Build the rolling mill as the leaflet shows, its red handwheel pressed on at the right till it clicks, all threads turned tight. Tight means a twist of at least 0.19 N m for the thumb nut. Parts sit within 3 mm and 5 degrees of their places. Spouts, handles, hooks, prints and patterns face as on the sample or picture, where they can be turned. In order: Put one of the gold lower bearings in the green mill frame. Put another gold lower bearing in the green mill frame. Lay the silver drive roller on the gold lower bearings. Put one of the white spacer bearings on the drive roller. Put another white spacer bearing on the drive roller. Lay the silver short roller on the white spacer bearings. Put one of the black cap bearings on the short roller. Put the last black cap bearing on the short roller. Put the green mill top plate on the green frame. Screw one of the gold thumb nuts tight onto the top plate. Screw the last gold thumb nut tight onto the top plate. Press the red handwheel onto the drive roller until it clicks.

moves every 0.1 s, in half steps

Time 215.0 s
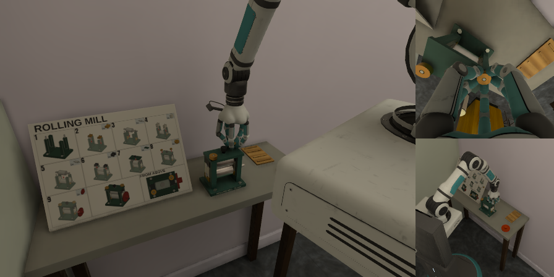C527 R524599444500600500600500508019t500482646i516495646m511513645r488514646l481495646e547454388

hold
hold
R501498497500500500500t501517489i480514484m478486483r515472479l514515489
Ri480513485m479485484l514518490
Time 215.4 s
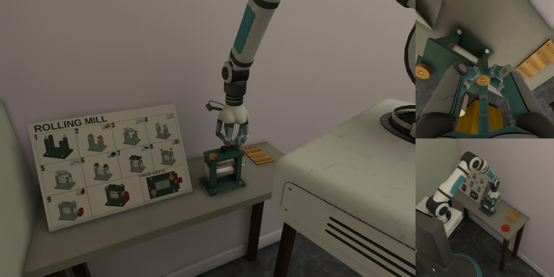C527 R523599445500600500600500509020t500483645i513497645m508514645r485515647l491483642e547454388

Rt501517490i481512485r517472479l513520490
Rt501516490i481511485m480484483l513521489
R502498499500500500500t501516491i481509486m480483483l512523489
Rt501515491m481482483r518472478l511524489
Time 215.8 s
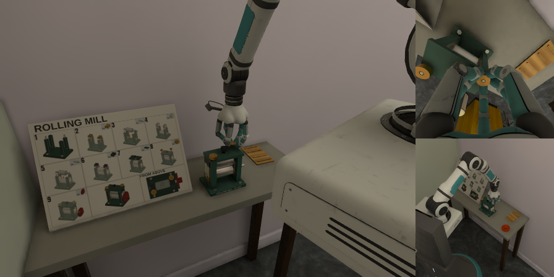C527 R523599445501600500600499509020t500484645i513498645m508514646r485516647l491485643e547455388

Ri481508487r519472478l510526489
Rt500514491i481507487l508528489
Ri481506487m482481482r520472477l507530488
R502498499500500500500t500513491m482480482l506532488
Ri481505488l505533488
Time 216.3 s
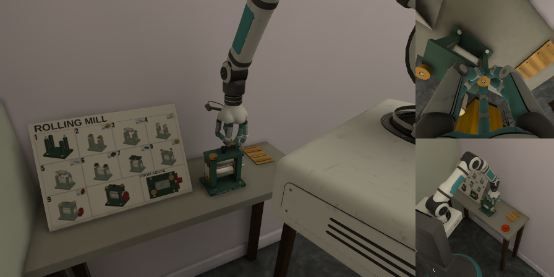C527 R523599445501600500600499509020t500485644i513498645m508515646r485517647l489486643e547455388

Rt500512492i482504488m482479482r521471477l505534488
Rm482479481r521471476
R503498497t500507495i488503492m488486489r515480486l505521492
R506498493501502502500t500501499i497501499m497496498r504495498l498506499
R509496490t500499500i501500500m500501500r499500500l495501501
R508492488t500499500r499500500l495502501
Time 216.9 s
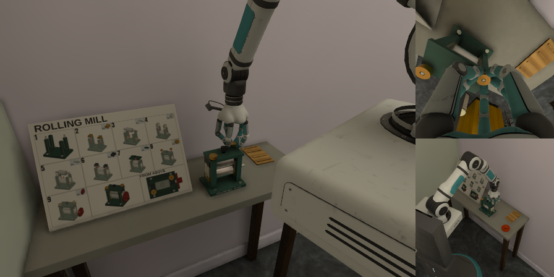C527 R523598445501600500600499508024t500482645i516496647m511515647r485517648l486485643e547454388

R506486489t500499499i499501499m499501500r498501500l496502501
R505476491i498501498m499501499l498501500
R504474494t500498499i499501497m500502499r498504500l497498500
R503484497501498502500r498503500l499498500
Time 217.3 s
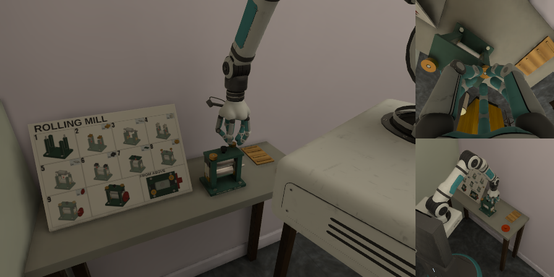C527 R524594443500600500600500508028t500480644i516496645m510517646r483519648l482486644e548451386

Rt500496501i506498500m503503500r500502499l496502501
Rt500496501i507497501m503502500r501501499l495505502
Rt500497502i506497502m503502501r502500500
Rt500497502r502500500l496504502
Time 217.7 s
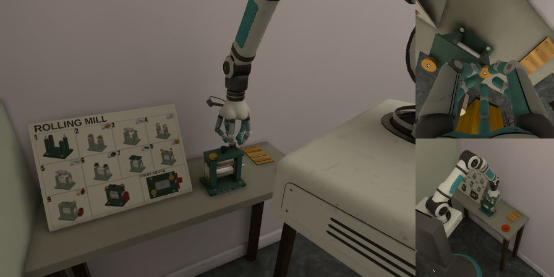C527 R524595443500600500600500508033t500476646i522494646m513520646r484520647l478490645e548451386

Rm502501501
hold
Ri501499500m501500500
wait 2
Rt500491500i505498500m503504499r497504499l495498500
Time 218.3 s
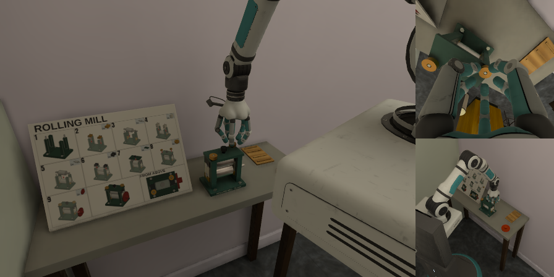C527 R524594443500600500600500508035t500474647i524492646m515520647r485520647l476492647e548451386

Ri506498500
Ri506498500m503505500r497504500l494498500
Rt500497500i506498500m504506500r496506500l494498500
hold
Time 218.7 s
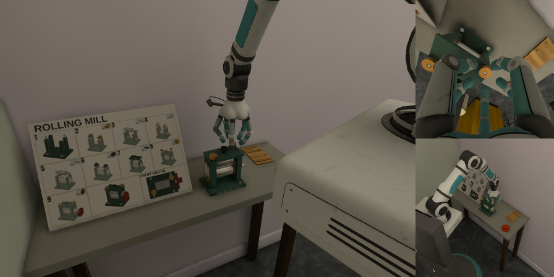C527 R524594443500600501600500508050t500466647i531490646m519526646r481526646l469490646e548451386

Rm502503500r498503500
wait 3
Rt500504500i497501500m499498500r502498500l503501500
R502498499500498500500t500505500i496501500m497495500r503497500l504502500
Rt500505500m495493500r503497500l504502500
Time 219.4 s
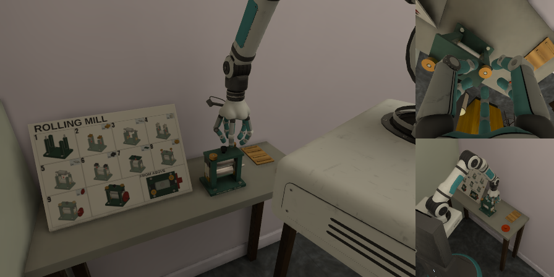C527 R524594443500600500600500509048t500468647i531490646m519526646r481526646l469490647e548451386

Rt500505500i496501500m498497500r502496500l505502500
R501498497500498500500t500505500i496501500m498497500r502496500l505501500
Ri496501500m498498500r502496500l505501500
Rt500502499i498501499r501498499l503501499
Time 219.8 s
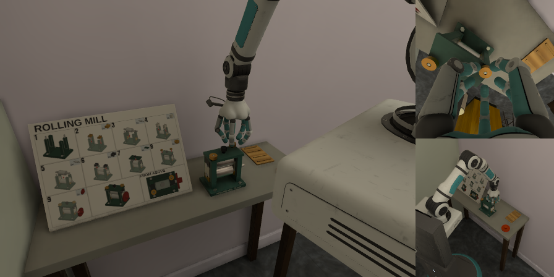C527 R524594443500600500599500510038t500474647i526491646m516522646r484522646l474492647e548451386

Rt500508496i490504495m493491495r507491495l511504495
Rt500500501i498501500m500499500r501499500l501500500
Rt500504499i494502498m497495498r504495498l506502498
R502496499t500504498i494502497m496495497r504495497l506502497
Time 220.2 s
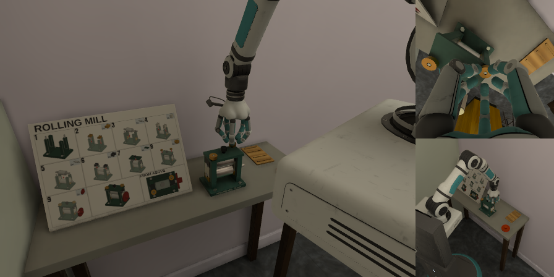C527 R524594443500600500599500510029t500477646i521493645m513518645r487518645l479493645e548451386

R502490499t500503498i496501498m497497498r503497498l504501498
R502484499t500496501i504499502m503504502r498503502l496499502
R502482499t500491503i510497504m507509504r494508504l489497504
R501484497t500492503r494508504
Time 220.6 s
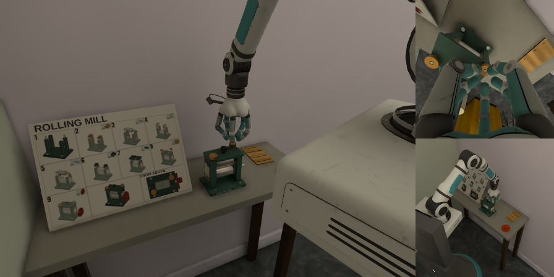C527 R524592443500600500599500510029t500476645i521493645m513518645r487518645l479493645e549449385

R501490497t500495501
Rl497499501
Rr499501500
hold
hold
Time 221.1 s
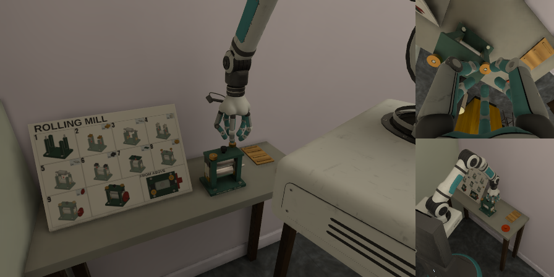C527 R524591443500600500599500510040t500472646i527492646m516523646r483523647l473492647e549448384

B498497502
B495493506
B492487510
R504496500 B489482514
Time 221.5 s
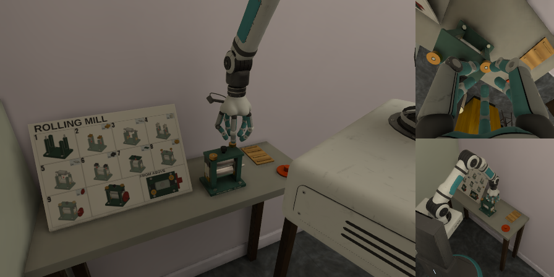C527 R525591442500600500599500512041t500472646i527492646m516523646r483523647l473492647e551448384

B485477517
B482473521
B480468525
B478464528
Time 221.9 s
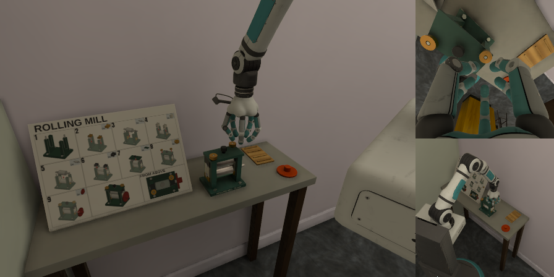C527 R531590440500600501598500519041t500472646i527492646m516523646r483523647l473492647e560448383

B475460530
B473457533
B472454536
B470451537
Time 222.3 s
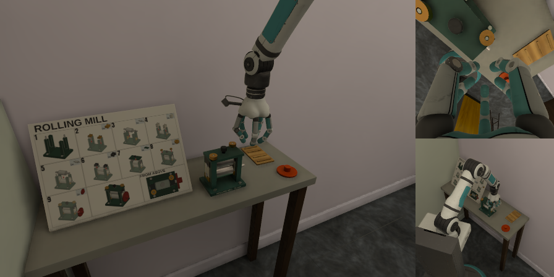C527 R540590437500600500596500529041t500472646i527492646m516523646r483523647l473492647e574448384

B469449538
B468448540
B468447541
B468447541
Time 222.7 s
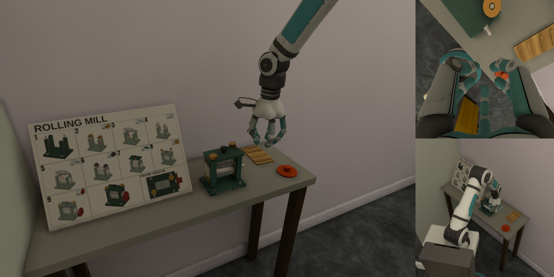C527 R551590435500600500591500541041t500472646i527492646m516523646r483523647l473492647e591448386

B468447540
B469448540
B469450539
B470452537
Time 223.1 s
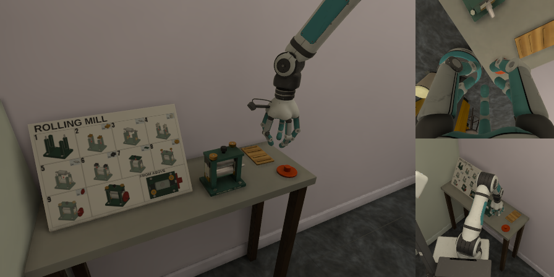C527 R562591434500600500586500551041t500472646i527492646m516523646r483523647l473492647e608448391

B472454535
B474456534
B475460531
B477464528
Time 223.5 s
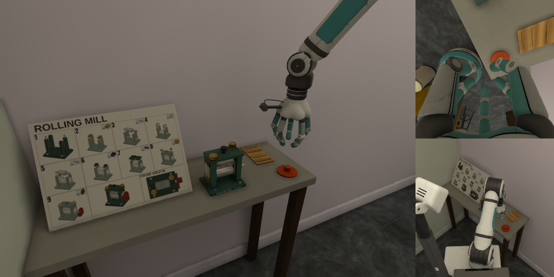C527 R570591435500600500581500559041t500472646i527492646m516523646r483523647l473492647e621449396

B480468525
B482472522
B485477518
B488482514
